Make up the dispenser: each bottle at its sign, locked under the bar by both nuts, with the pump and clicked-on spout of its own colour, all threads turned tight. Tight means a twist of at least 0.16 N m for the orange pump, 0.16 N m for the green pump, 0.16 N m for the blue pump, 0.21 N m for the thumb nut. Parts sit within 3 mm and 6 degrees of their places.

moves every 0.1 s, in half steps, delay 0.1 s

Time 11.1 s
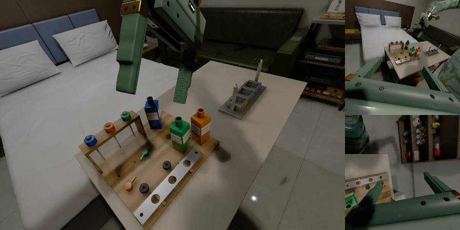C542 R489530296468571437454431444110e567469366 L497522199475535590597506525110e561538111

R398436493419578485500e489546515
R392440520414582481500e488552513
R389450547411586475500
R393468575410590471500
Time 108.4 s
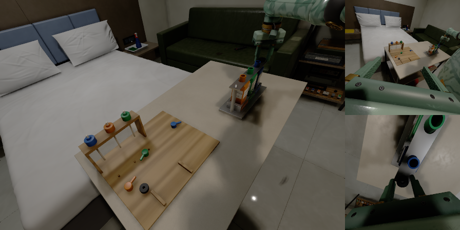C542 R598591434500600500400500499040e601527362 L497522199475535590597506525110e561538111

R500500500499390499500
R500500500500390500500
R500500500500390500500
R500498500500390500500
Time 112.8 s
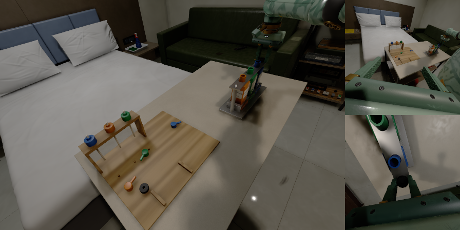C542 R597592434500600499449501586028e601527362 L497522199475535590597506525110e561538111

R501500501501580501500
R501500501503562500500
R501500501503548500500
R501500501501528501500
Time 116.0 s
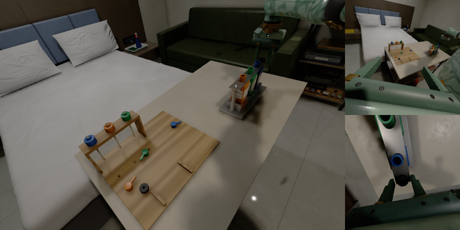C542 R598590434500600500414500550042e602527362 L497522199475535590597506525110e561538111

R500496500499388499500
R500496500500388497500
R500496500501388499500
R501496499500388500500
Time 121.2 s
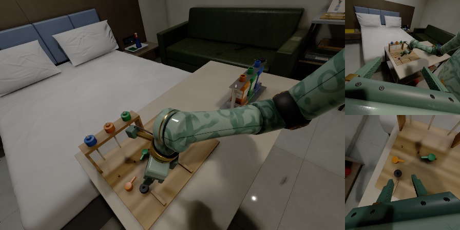C542 R469610308455589506512500599048e562571324 L497523199475535590597506525110e561538111

hold
hold
hold
R493522499
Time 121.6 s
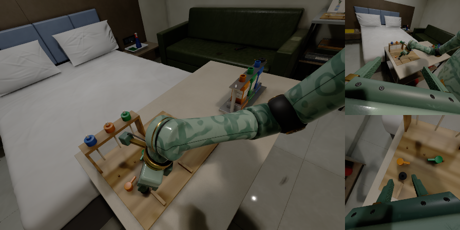C542 R467610306455589505511500599048e561571323 L497522199475535590597506525110e561538111

R486542498
R482552499501500499500
R482552502
R485544502
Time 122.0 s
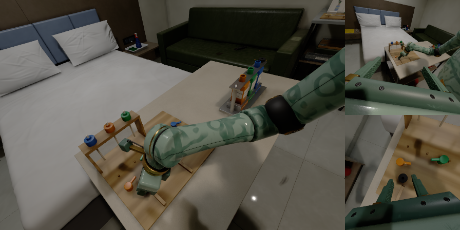C542 R464619306456590506512500599048e558571322 L497522199475535590597506525110e561538111

R490534502
R494518500
Re501502493
hold
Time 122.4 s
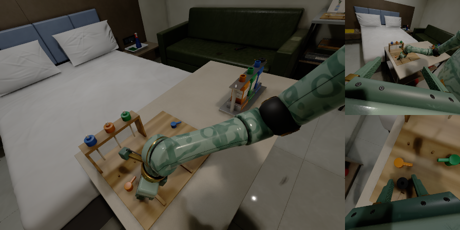C542 R462625307456590506512499599048e557571322 L497522199475535590597506525110e561538111

R500498500500500500460
R500498500500500500460
R501500501500500500461
R501500501
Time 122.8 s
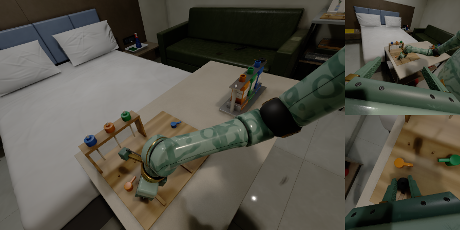C542 R462625306456590505511500599029e557571321 L497522199475535590597506525110e561538111

hold
hold
R500478500
R501452501
R506428511
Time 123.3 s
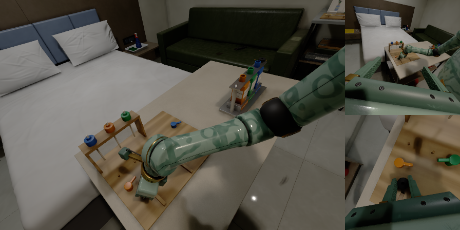C542 R462622307456589506512500599029e557571322 L497522199475535590597506525110e561538111

R514416523e509494519
R527416547e523492532
R540426566500500500500e533486547
R547444582e545478558
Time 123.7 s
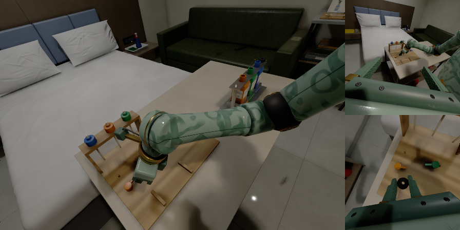C542 R466606313455589505511500599029e561569329 L497523199475535590597506525110e561538111

R552458588e554472563
R558466591e562468560
R560470591e566466552
R563472588500510500500e567470540
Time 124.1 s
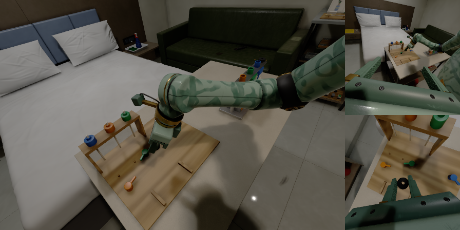C542 R476598329455589505511500599029e570565338 L497522199475535590597506525110e561538111

R563474582500520500500e563478526
R557478568501530499500e551488509
R551482557501536499500e540496498
R547486552501540499500e532500492
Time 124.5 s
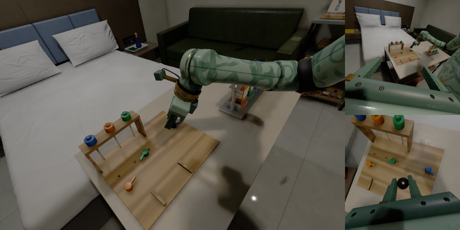C542 R490591347456589512527500596029e585559343 L497522199475535590597506525110e561538111

R547486549500540500500e529502489
R547486546500540500500e526502489
R549488545500540500500e524504489
R550486543501540499500e522504488
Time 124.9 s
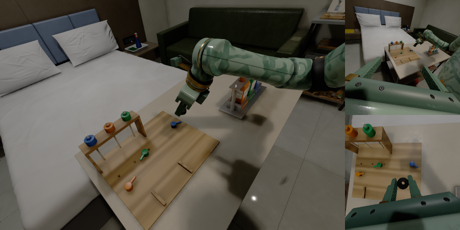C542 R500589357461589524553500585029e591560341 L497522199475535590597506525110e561538111

R551486542501540499500
R553486540501540499500
R554488539500538500500
R554488539500538500500
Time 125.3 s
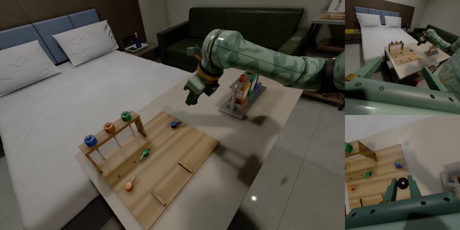C542 R510586366470589534575500566029e596560339 L497522199475535590597506525110e561538111

R555488537500540500500e514508485
R557488536501540499500e511510483
R557488533501538499500e509506484
R557488533500538500500e509504487
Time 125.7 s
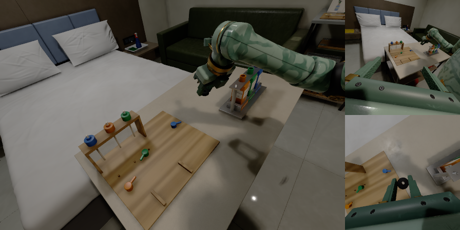C542 R522583374481589541590500543029e599561335 L497522199475535590597506525110e561538111

R559488533500540500500e509506487
R561488531500540500500e507506487
R561488529501538499500e505504488
R562490527500538497500e505506488
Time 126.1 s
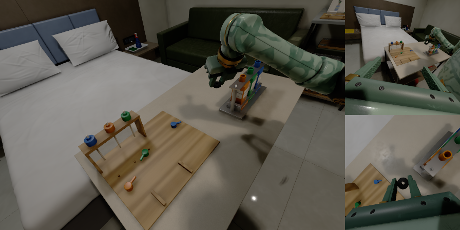C542 R533581379491589545598501519029e600562333 L497522199475535590597506525110e561538111

R565490530500538500500e505504488
R571492532500534500500e516500488
R572498534501526499500e526496486
R553516525501514499500
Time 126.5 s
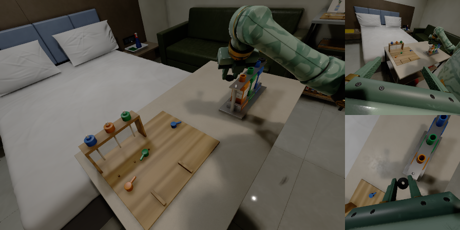C542 R547579385503589545600501492029e602563331 L497522199475535590597506525110e561538111

R529530513
R509524505
hold
hold
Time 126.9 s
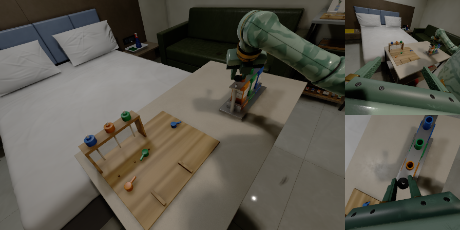C542 R554583389506589545599500486029e607562328 L497522199475535590597506525110e561538111

hold
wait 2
R500504500
R500508500
R499512501499500499500
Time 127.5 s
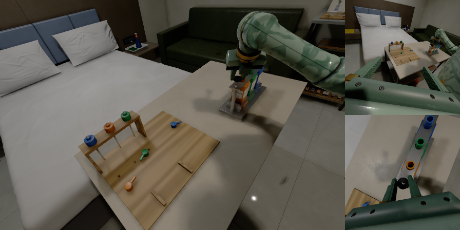C542 R554584389506589545599500486029e607562328 L497522199475535590597506525110e561538111

R499512501
R499510501
R500508500
R500508500
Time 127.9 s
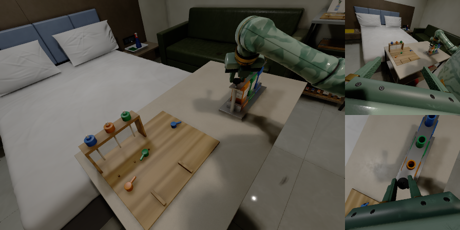C542 R554586389507589545599499486029e607562328 L497522199475535590597506525110e561538111

R501508501
R501508501
R500510500
hold
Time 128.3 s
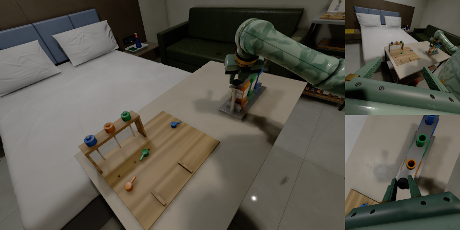C542 R554588389507589545599499486029e608562327 L497522199475535590597506525110e561538111

hold
R500498500
hold
R500498500500500500514
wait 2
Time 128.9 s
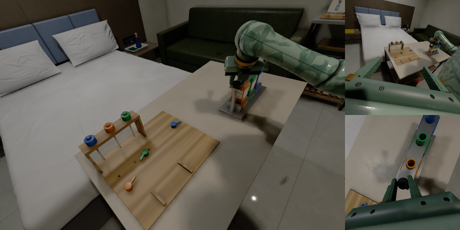C542 R554589389507589545599499486042e608562327 L497522199475535590597506525110e561538111

hold
R500500500
R500502500490500502500
R500502497478500504500
R500502497469500504500e474500522
